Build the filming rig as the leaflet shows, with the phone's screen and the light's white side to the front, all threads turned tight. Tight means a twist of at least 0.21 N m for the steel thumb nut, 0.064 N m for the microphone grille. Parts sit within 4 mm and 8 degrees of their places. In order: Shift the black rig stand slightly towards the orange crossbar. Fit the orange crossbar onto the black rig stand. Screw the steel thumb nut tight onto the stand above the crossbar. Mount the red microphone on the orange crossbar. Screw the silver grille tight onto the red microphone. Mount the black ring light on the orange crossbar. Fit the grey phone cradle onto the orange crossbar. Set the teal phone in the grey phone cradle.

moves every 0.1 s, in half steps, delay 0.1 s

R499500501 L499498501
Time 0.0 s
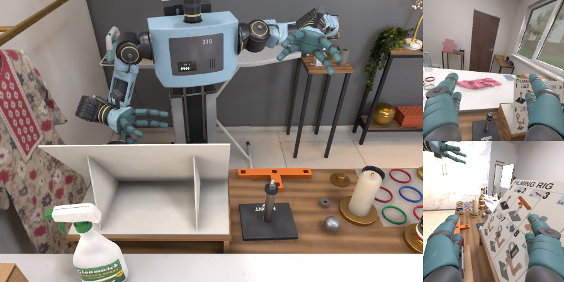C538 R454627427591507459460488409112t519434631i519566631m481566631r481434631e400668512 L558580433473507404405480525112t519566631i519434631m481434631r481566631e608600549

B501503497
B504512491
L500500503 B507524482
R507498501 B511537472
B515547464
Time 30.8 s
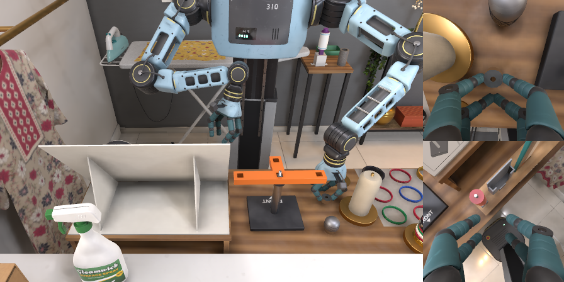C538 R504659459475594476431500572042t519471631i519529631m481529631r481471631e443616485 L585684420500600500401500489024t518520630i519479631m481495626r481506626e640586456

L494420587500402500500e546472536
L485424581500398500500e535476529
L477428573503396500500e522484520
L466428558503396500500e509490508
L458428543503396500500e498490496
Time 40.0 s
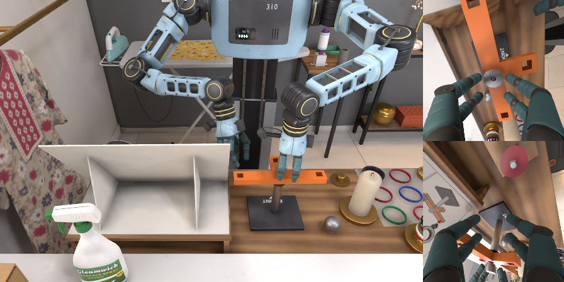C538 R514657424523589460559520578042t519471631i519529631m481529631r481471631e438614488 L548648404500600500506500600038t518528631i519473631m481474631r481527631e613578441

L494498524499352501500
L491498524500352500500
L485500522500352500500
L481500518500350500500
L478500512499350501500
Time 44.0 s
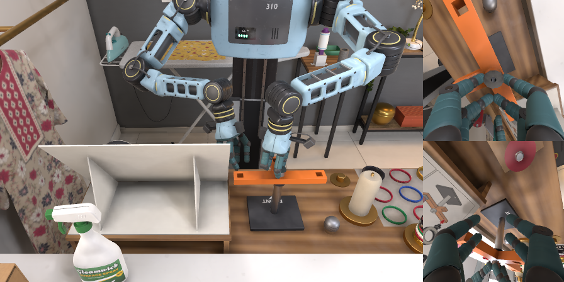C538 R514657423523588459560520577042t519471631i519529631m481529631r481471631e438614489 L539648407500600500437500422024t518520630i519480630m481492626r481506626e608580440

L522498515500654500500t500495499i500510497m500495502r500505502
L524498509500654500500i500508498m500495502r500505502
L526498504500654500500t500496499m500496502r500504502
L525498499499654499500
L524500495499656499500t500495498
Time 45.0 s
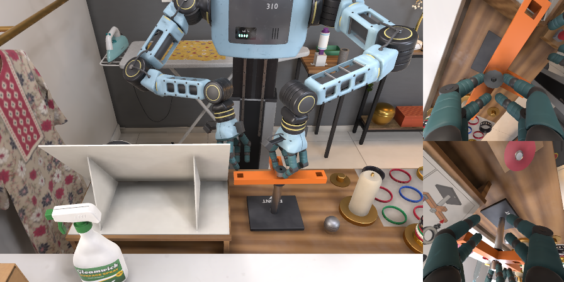C538 R514657423523588459560520577042t519471631i519529631m481529631r481471631e438614489 L548648406500600500472500596025t518521631i519480631m481490628r481510627e614578441

L499498477499656499500t500494499i500509498m500498501r500502501
L495498479499652499500t500495499i500507498m500496501r500504501
L489500482500640500500t500496500i500506499m500495502r500505502
L488500486500620500500t500497500i500504499m500495502r500505502
L493500493500582500500m500496501r500504501
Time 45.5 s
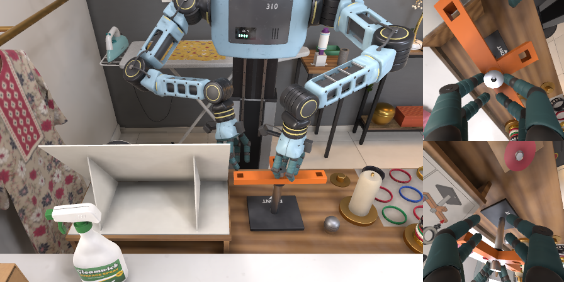C538 R514657423523588459560520577042t519471631i519529631m481529631r481471631e438614488 L546648401500600500567500574026t518521631i519479631m481485630r481514630e611578441

Lt500498499i500503499m500497501r500504501
L499500501i500502499m500497500
Lm500498501
Lt500497499i500505499m500501500r500499500
Lt500493498i500510497m500506498r500494498
Lt500491498i500514496m500510497r500490497
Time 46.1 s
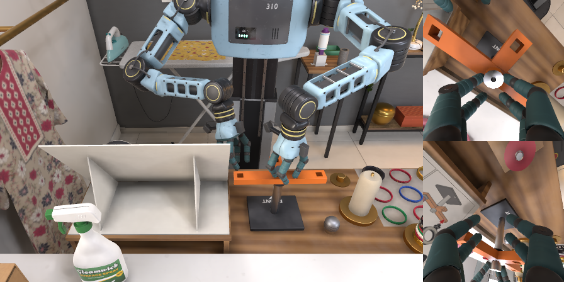C538 R514657423523588459560520577042t519471631i519529631m481529631r481471631e438614489 L546648401500600500580500560026t518521631i519479631m481482630r481517630e610578440

Li500513496r500492497
Lt500493498i500511497m500503499r500497499e494492497
Lt500495499i500508498m500497501r500503501
Lt500496499i500506499m500495502r500505502
Lt500497499i500505499m500494502r500506502
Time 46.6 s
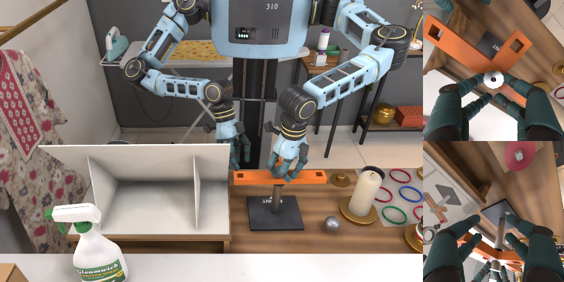C538 R514657423523588459560520577042t519471631i519529631m481529631r481471631e438614488 L546648401500600500580500560025t518520631i519479631m481488629r481511628e610577440

Lt500498499i500504499m500495501r500505501
Lt500498500m500496501r500504501
Lt500498500i500503500m500497501r500503501
R501498499 L500500503500502500500t500499500i500501500m500499500r500501500
R501500493 L500500503500504500500t500500499i500500499m500502500r500498500
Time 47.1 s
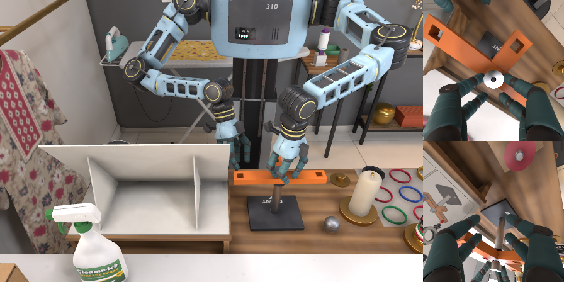C538 R514657423523588459560520577042t519471631i519529631m481529631r481471631e438614488 L546648401500600500580500560026t518521631i519479631m481482630r481517630e610577440

R501500487500502500500 L500500503500500500500t500502500i500498500m500500499r500500499
R499500486 L503498503500490500500t500504500i500496500m500497500r500503500
R499500486 L505498507500460500500t500506500i500494500m500492500r500509500
R501498487499500499500 L510498512500418500500t500504500i500496500m500492501r500509501
R501498490 L512498519499382499500m500493501r500507501
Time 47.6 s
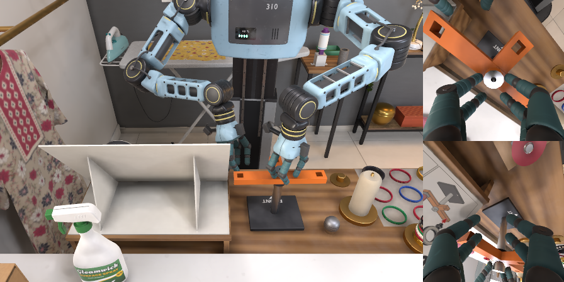C538 R514657420523588459561520577042t519471631i519529631m481529631r481471631e439614487 L547648402500600500562500578038t518527631i519473631m481476631r481524630e611577440

L511498524499362499500
R500500500500500500500 L507500525500354500500
L503500524499352501500
L497500524499352501500r500501500
L494500524500352500500
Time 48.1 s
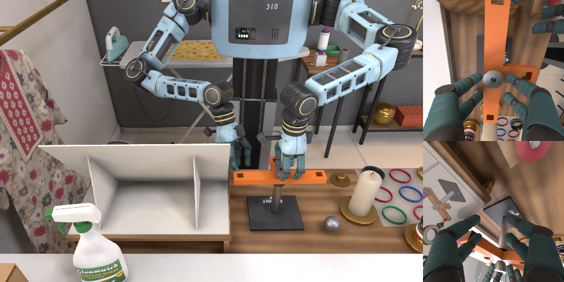C538 R514657419523588459561520577042t519471631i519529631m481529631r481471631e440614487 L547648406500600499475501597038t518527631i519473631m481473631r481526631e614577441

L488498522500352500500
L484498521500352500500
L481498515499352501500
L479500511499350501500
L478500507499350501500e480500495
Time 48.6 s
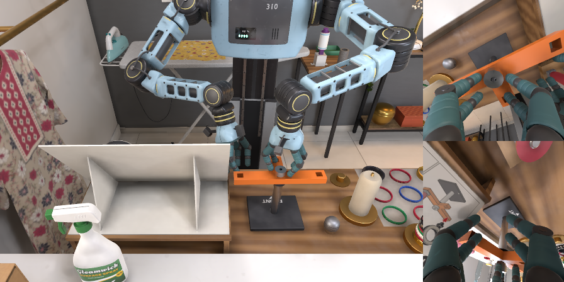C538 R514657420523588459561520577042t519471631i519529631m481529631r481471631e440614487 L544648409500600500404500527038t518527631i519473631m481473631r481527631e613579441

L477500501500352500500e473502494
L479498497500352500500
L480498492500352500500
L483498489499352501500
L487498485499352501500
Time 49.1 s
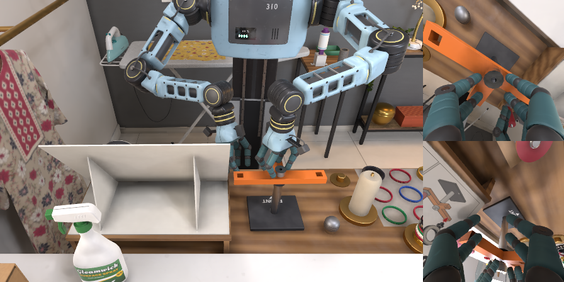C538 R514657419523588459561520577042t519471631i519529631m481529631r481471631e440614487 L540648408500600500429500430038t518527631i519473631m481473631r481527631e608580440

L489498482499352501500
L495500479500352500500
L499500480500352500500
L505500480500352500500
L509498481500350500500
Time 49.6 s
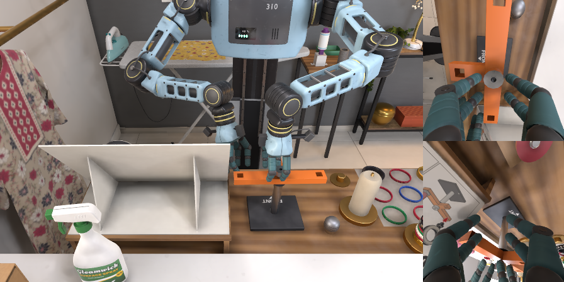C538 R514657419523588459561520577042t519471631i519529631m481529631r481471631e440614487 L539648403500600500525500403038t518527631i519473631m481473631r481527631e605582440

L513498482499350501500
L516498485497352500500
L521498489499352499500
L522500493500360500500t500495500i500505500m500505500r500495500
L521500498500372500500e511502502
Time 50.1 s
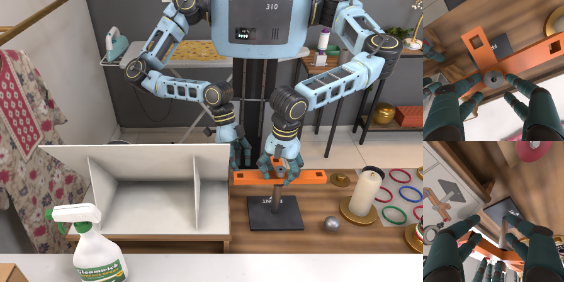C538 R514657420523588459561520577042t519471631i519529631m481529631r481471631e440614487 L542648400500600500596499473036t518526631i519474631m481474631r481526631e606583440

L516500501499402501500t500495500i500505500m500505500e510500501
L510498504500440500500i500503499m500503499e507496501
L506498503500472500500t500491497i500514496m500514496r500487496
Lt500484494i500525490m500524490r500476490
L499498501500514500500t500480492i500531486m500527487r500472487
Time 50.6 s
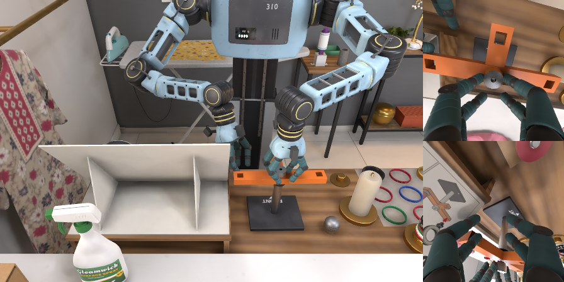C538 R514657419523588459561520577042t519471631i519529631m481529631r481471631e440614487 L544649400500600500598500518025t518521630i519479631m481489628r481512628e608583441

L493498502500546500500t500484494i500526489m500515493r500485493
L486498503500582500500t500486495i500522491m500505498r500495498
L483498506500616500500t500489497i500517494m500500501r500500501
L479498511500638500500t500492498i500513496m500497502r500503502
L481498515500650500500t500494499i500510498m500495503r500505503
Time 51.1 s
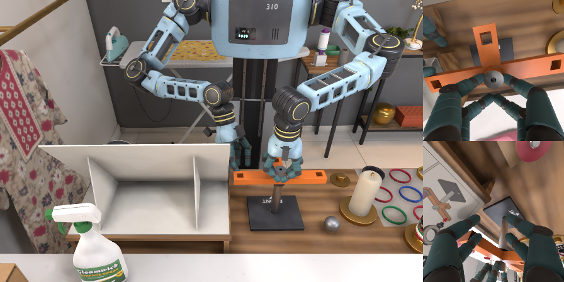C538 R514657419523588459561520577042t519471631i519529631m481529631r481471631e440614487 L541649400500600500592500462025t518521630i519479631m481493627r481507627e606582440

L482498519500654500500t500495499i500507498m500494502r500507502
L487498523500654500500t500496499i500506498m500493502r500507502
L491498524500654500500t500497500i500505499m500494502r500506502
L496498526500654500500i500504499
L503500527500654500500t500495499i500506498m500499500r500501500
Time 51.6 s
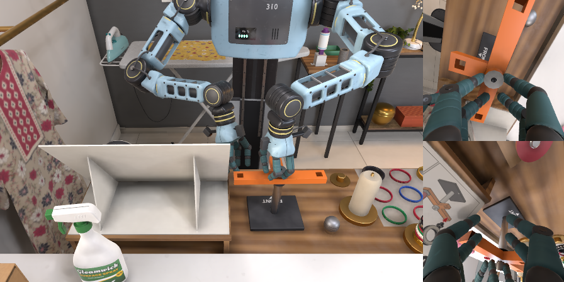C538 R514657420523588459561520577042t519471631i519529631m481529631r481471631e440614487 L538648404500600500509500400026t519522631i519479631m481485630r481516630e605581440

L507500525500654500500
L512500525500656500500t500497499i500504499m500499500r500501500
R501498501 L515500522501656499500m500498501r500502501
L521500519501654499500i500503500
L523500513500654500500i500504499m500499500
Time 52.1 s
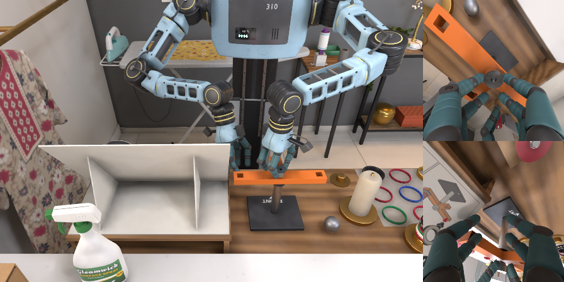C538 R514657419523588459561520577042t519471631i519529631m481529631r481471631e440614487 L541649408500600500416500446026t519521631i519479631m481484630r481517630e609580440

L524498509500654500500i500505499r500499500
L526498502500654500500r500499500
L524498497500656500500e513484501
L524500492500656500500e508486500
L519500488500656500500e507492501
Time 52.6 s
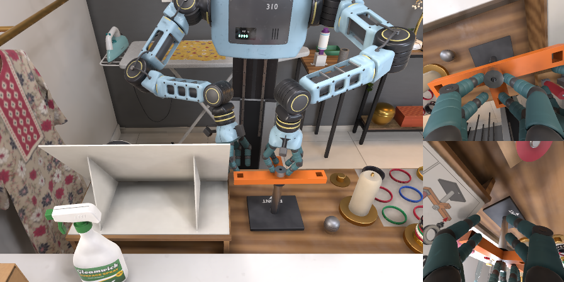C538 R514657419523588459561520577042t519471631i519529631m481529631r481471631e440614487 L545649409500600500414500550026t519521631i519479631m481483630r481516630e613578441

L516500482500654500500e504498501
L512500481500654500500e500498500
L506500478500654500500
L500498479499656499500
L496498478499656499500
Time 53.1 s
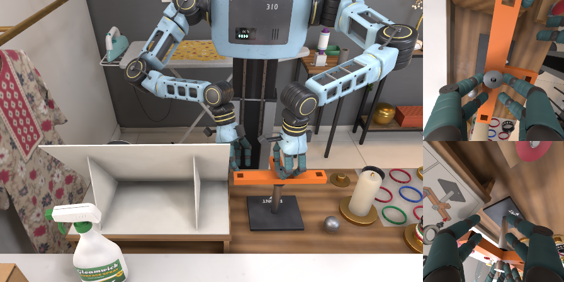C538 R514657419523588459561520577042t519471631i519529631m481529631r481471631e440615487 L548649404500600500504500600026t519521631i519479631m481483630r481516630e613577441

L492498482499648499500
L489500485500634500500
L490500491500602500500
L493500496500562500500i501504499r500501500
L497498500i501504499
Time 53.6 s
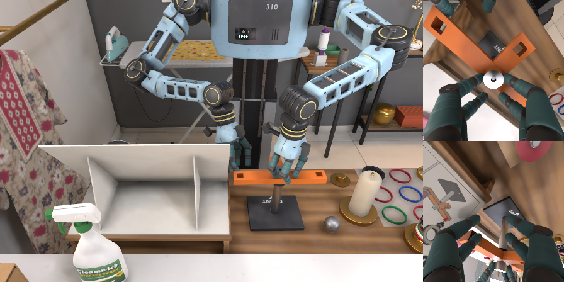C538 R514657419523588459561520577042t519471631i519529631m481529631r481471631e440615487 L546649401500600500578500562026t519521631i519479631m481483630r481516630e610577440

Li501504499
Li501505499m500501500
Lt500496499i501506498r500499499
Lt500497500i501504499
Lt500499500i500501500r500499500
L501498501t500501500i500499500m500498500r500502501
L501498501500494500500t500503500i500497500m500496500r500505501
L503498503500478500500t500505500i500495500m500494501r500506501
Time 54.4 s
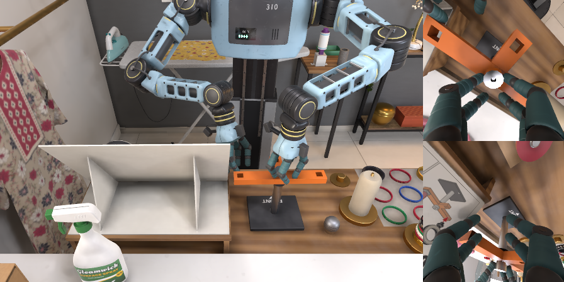C538 R514657419523588459561520577042t519471631i519529631m481529631r481471631e440615487 L546649401500600500580500560029t519523631i519477631m481483630r481518630e610577440

L508498510500440500500t500506500i500495500m500492501r500508501
L511500515500400500500t500503500i500497500m500493501
L511500521500370500500r500505500
L510500525500356500500m500497500
L505498527500352500500m500498500
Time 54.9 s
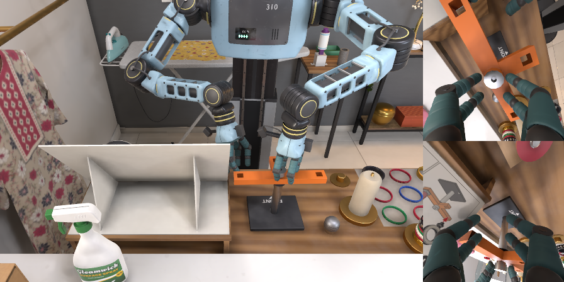C538 R514657419523588459561520577042t519471631i519529631m481529631r481471631e440615487 L547649403500600500527500596038t519527631i519473631m481474631r481526631e612578441

L501498525500352500500e509498502
L494498524500352500500e500498500
L490498523500352500500
L487500520500352500500
L484500518500352500500
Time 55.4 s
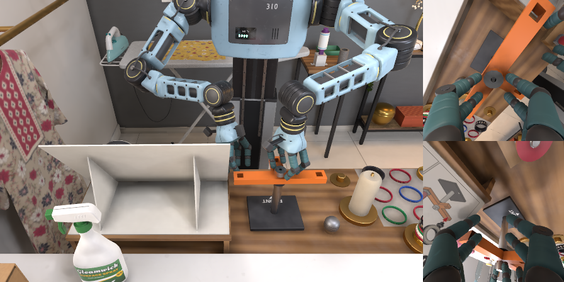C538 R514657419523588459561520577042t519471631i519529631m481529631r481471631e440614487 L546649408500600500430500571038t519527631i519473631m481473631r481527631e613578441

L481500512500350500500
L478498510500350500500
L478498504497350500500
L476498500497352500500
L478500494497352500500
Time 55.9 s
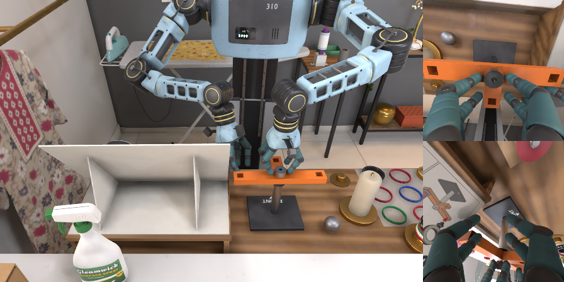C538 R514657419523588459561520577042t519471631i519529631m481529631r481471631e440614487 L542649409500600500403500474038t519527631i519473631m481473631r481527631e610579441

L480498490500352500500e476502497
L485498487500352500500
L488498484500352500500
L493498480499352501500
L496500480499352501500
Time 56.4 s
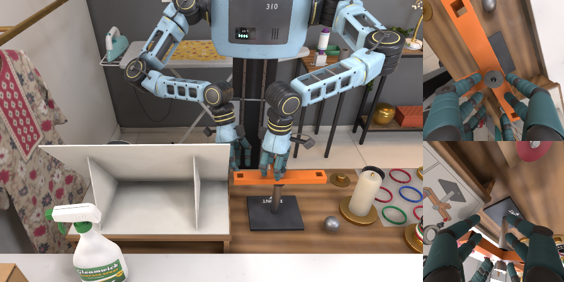C538 R514657419523588459561520577042t519471631i519529631m481529631r481471631e440614487 L539649406500600500474500403038t519527631i519473631m481473631r481527631e606580440

L502500480499352501500
L506500481500352500500
L512498481500352500500
L515498484500352500500
L519498488499352499500
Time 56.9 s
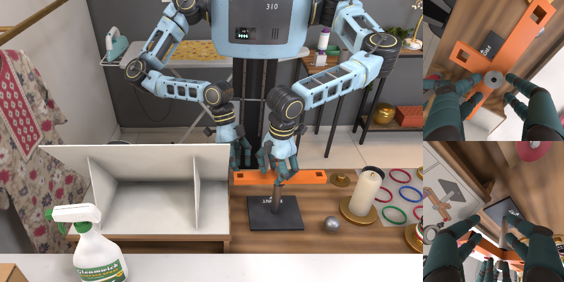C538 R514657419523588459561520577042t519471631i519529631m481529631r481471631e440614487 L540649401500600500571500429038t519527631i519473631m481473631r481527631e605582440

L522498490499354499500t500494500i500506500m500505500r500495500
L522500496499364499500
L520500499499384501500t500494499i500506499r500495500
L511500502499420501500i500504499m500503500
L507498501t500492498i500513496m500512497r500488497
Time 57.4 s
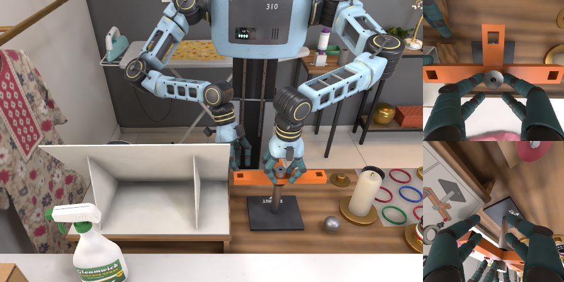C538 R514657419523588459561520577042t519471631i519529631m481529631r481471631e440614487 L544649400500600500599500511027t519522631i519478631m481478631r481522631e608583441

Lt500486495i500522492m500520493r500480493
L500498503500502500500t500483494i500525490m500521491r500479491
L496498502500530500500t500487496i500520493m500509496r500491496
L490498502500562500500t500491497i500514495m500497501r500503501
L485498505500600500500t500494499i500510497m500493503r500507503
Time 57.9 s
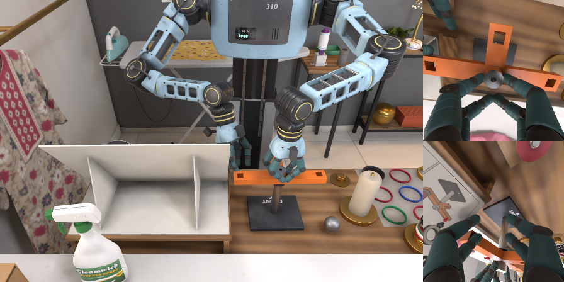C538 R514657419523588459561520577042t519471631i519529631m481529631r481471631e440614487 L543649400500600500600500504024t519520631i519480631m481493626r481507626e607583441

L480498507500628500500t500496499i500507498m500492503r500508503
L479498514500644500500t500497499i500505498m500492503r500508503
L481498518501652499500t500498499i500504499m500493502r500507502
L485498522501654499500i500503499m500494501r500506501
L488498525500654500500t500495499i500506498m500499500r500501500e493488496
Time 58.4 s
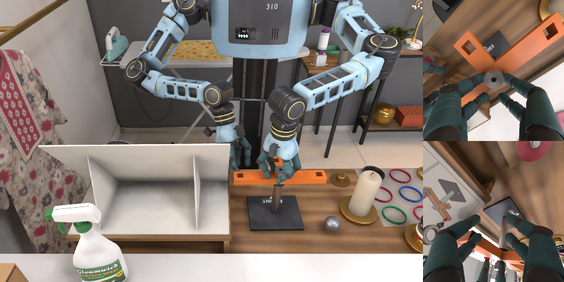C538 R514657419523588459561520577042t519471631i519529631m481529631r481471631e440614487 L539649402500600500550500414026t519521631i519479631m481482630r481518630e605582440

L493498526500654500500t500492498i500511497m500506498r500494498
L498498526500654500500t499488496i500517494m500513495r500487495
L504500525500656500500t499487495i500519493m500513495r500487495
L510498525500656500500t500489497i500516495m500506498r500494498
L514498523500654500500t500492498i500512496m500498501r500502501
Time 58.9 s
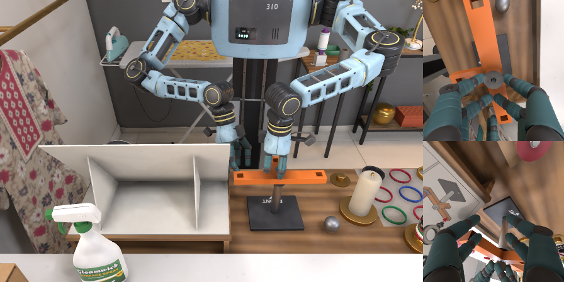C538 R514657419523588459561520577042t519471631i519529631m481529631r481471631e440614487 L539649406500600500456500410024t519520630i519480631m481493626r481507626e607580440

L517498520501654499500t500495499i500509498m500494503r500506503
L521498516501654499500t500496499i500506498m500492503r500508503
L523498510501654499500t500497499i500504499m500492503r500508503
L524500506500656500500t500498499i500503499m500493502r500507502
L526500502500656500500m500495501r500505501
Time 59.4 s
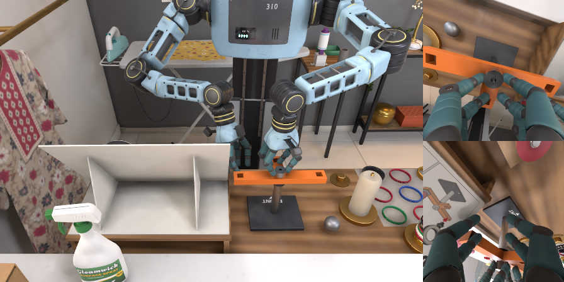C538 R514657419523588459561520577042t519471631i519529631m481529631r481471631e440614487 L543649409500600500400500498026t519521631i519479631m481484630r481516630e611579441

L524500495500656500500t500495499i500507498m500501500r500499500
L522498490501654499500t500492498i500513496m500507498r500493498
L519498485501654499500t499488496i500519493m500514495r500486495
L515498481500654500500t499489497i500517494m500510496r500490496
L510498480500654500500t500492498i500514496m500502499r500498499
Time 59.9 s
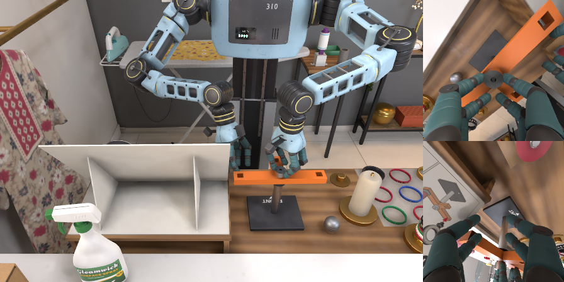C538 R514657419523588459561520577042t519471631i519529631m481529631r481471631e440614487 L547649407500600500452500588024t518520631i519480631m481492627r481508627e614578441

L505498477500654500500t500494498i500509497m500494502r500506502
L499500477500656500500t500496499i500507498m500492503r500508503
L495500479500654500500t500497500i500505499m500492503r500508503
L491500483500640500500t500498500i500504499m500493502r500507502
L490500488500620500500t500497499m500496501r500504501
